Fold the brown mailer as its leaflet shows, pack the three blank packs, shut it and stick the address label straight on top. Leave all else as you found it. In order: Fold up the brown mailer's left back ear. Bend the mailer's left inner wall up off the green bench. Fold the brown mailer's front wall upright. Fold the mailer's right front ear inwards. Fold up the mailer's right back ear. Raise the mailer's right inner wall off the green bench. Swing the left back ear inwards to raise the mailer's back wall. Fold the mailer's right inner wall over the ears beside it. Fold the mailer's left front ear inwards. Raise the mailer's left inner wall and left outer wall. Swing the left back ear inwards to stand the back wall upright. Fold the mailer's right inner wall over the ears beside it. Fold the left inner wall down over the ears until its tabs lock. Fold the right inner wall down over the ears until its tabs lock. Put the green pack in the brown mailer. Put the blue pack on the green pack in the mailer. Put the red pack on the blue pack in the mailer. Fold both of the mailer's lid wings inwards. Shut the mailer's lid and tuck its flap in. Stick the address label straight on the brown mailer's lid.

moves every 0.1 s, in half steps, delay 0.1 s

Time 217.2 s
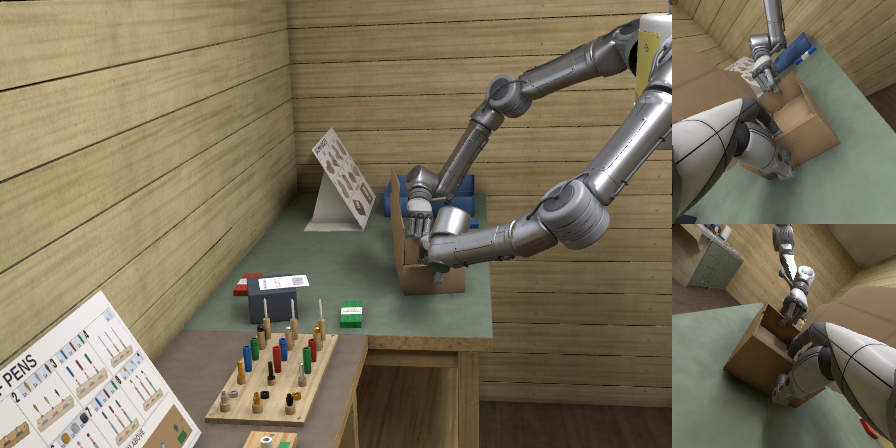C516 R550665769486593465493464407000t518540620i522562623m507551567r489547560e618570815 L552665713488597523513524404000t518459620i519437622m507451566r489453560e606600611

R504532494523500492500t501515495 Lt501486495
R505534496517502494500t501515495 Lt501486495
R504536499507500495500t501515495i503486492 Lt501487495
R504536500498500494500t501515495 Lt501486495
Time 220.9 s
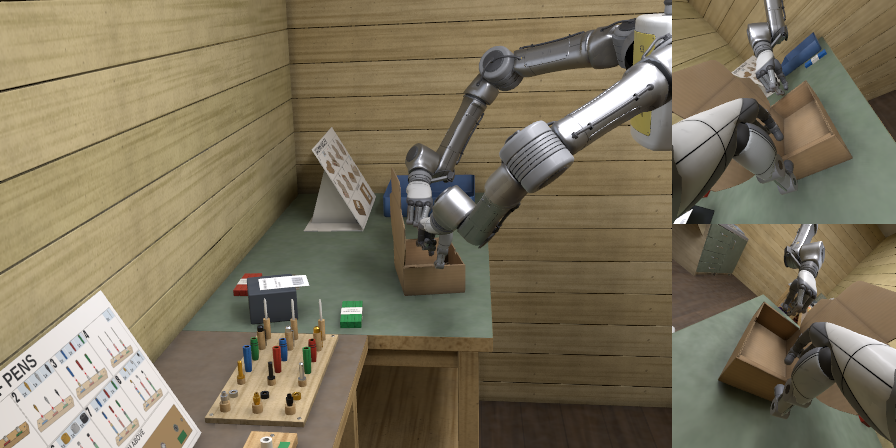C516 R551654771490598480482479404022t515524622i517577624m507547578r489544570e617551822 L553653711489597521523523405021t515475622i517423623m507452577r489456569e588570605

R526458548505566492500m500500501r500500501 L531460450495432491500
R524462549505566492500m500500501 L529462451495430491500m500500501
R522464549505566490500 L524464451495430491500e531528480
R520464548505566490500 L523464453494432489500
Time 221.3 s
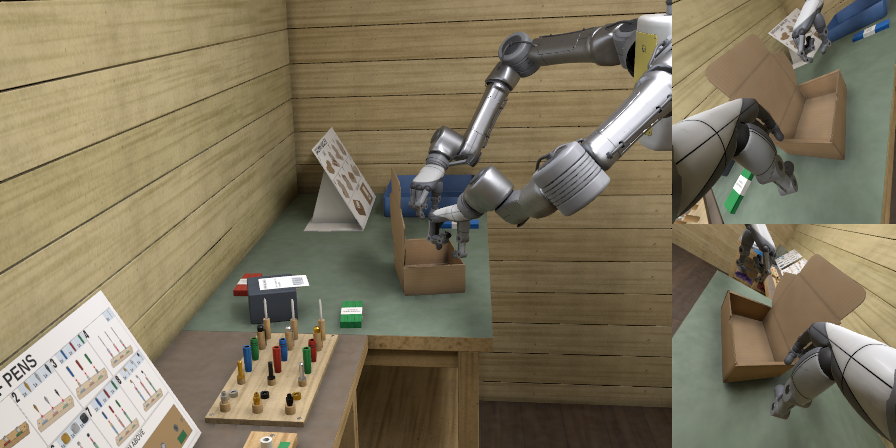C516 R557646782490599490437486424022t515524622i517577624m507547580r489544571e633544838 L559645700489599512567516428022t515476622i517423624m507453580r489456571e600578592

R520462548505566492500 L523464453494432489500
R518470536504550494500 L518474463495448493500
R511486517 L511488483
R501498502 L505500496497494499500
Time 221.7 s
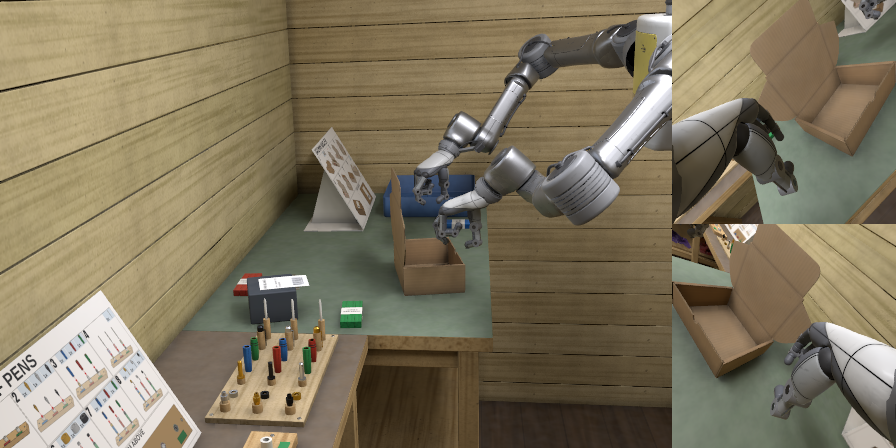C516 R560639791493600496411492455022t515524622i517577624m507547580r489544571e649546847 L564638692491599505591510461022t515476622i517423624m507453580r489456571e604582591

R497502497501500502500 L499502498
hold
R504498499
L504498499
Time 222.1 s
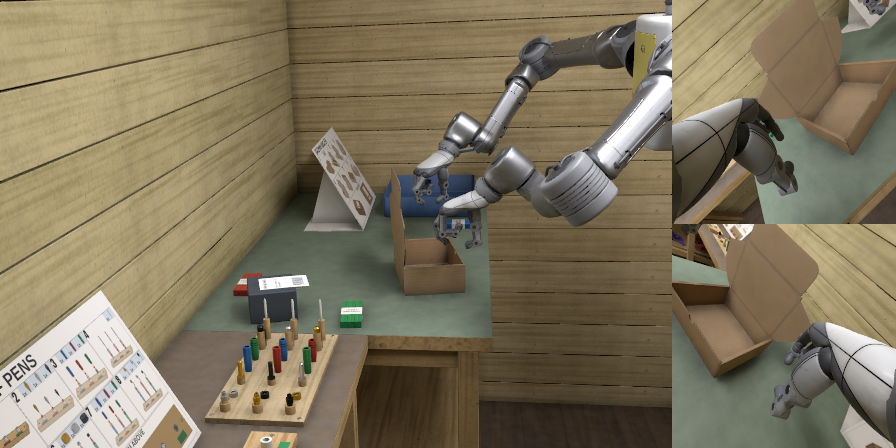C516 R560639792493600496411492455022t515524622i517577624m507547580r489544571e650547847 L563639692492600504592509461022t515476622i517423624m507453580r489456571e603583591

hold
hold
R503500497
L504498499
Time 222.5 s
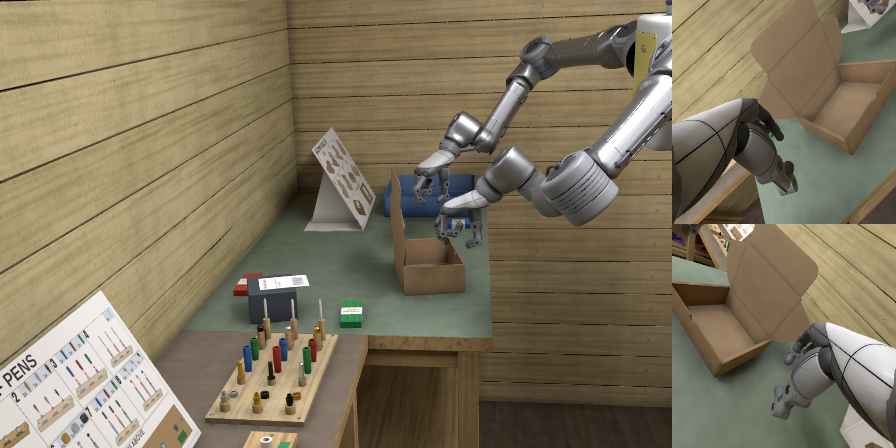C516 R560639792493600496411492455022t515524622i517577624m507547580r489544571e650547847 L564638692492600504592509461022t515476622i517423624m507453580r489456571e603583592

R504498499 L504498499
hold
hold
Li500499500
Lt499503504i500494505m499500506r500501502
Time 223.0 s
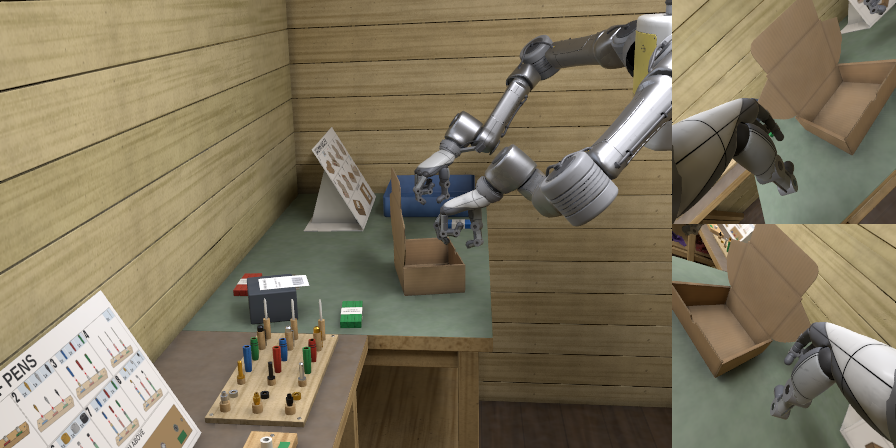C516 R560639792493600496411492455022t515524622i517577624m507547580r489544571e651547847 L564638692492600504592509461022t515476622i517423624m507453580r489456571e603583592

Lt497512510i502483511m499495525r500501517
Lt495525511i503473510m498469547r499485545
Lt495528506i506475504m498445544r498452555
Lt497519501i506488501m500449525r499438538
